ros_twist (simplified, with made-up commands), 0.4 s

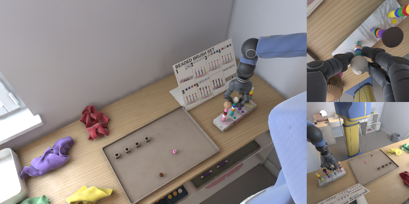R 540 -606 159, 0 0 -100, -77 -64 0, 10, tips 0 -18 177, 15 16 179, -15 14 178. Base. Camera 133 215 1258, 50 -36 -79, -64 -77 -6

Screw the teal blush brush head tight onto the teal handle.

twist: {linear: {x: 0.002, y: -0.003, z: 0.000}, angular: {x: 0.01, y: -0.01, z: -0.70}}
gripper: {position: 0.000}
thumb: {thumb_x: 0.000, thumb_y: 0.054, thumb_z: -0.026}
index: {index_x: 0.000, index_y: -0.046, index_z: -0.020}
middle: {middle_x: 0.000, middle_y: -0.042, middle_z: -0.017}
cmd_vel: {linear: {x: 0.000, y: 0.000}, angular: {z: 0.000}}
